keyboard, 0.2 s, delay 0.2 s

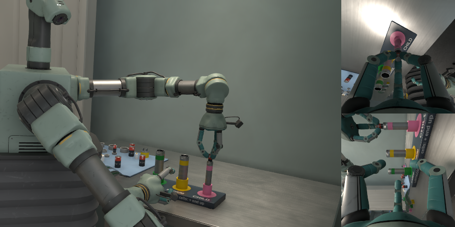R 17 424 1262, 45 0 89, -45 87 23, 61, tips 0 -39 146, 33 19 146, -33 19 146. L 169 348 1358, 2 100 -1, 48 -2 -88, 9, tips 0 13 146, 11 -6 146, -11 -6 146. Base. Camera 520, 1 16 99, 100 -8 0

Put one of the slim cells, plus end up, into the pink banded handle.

L> a1 x9
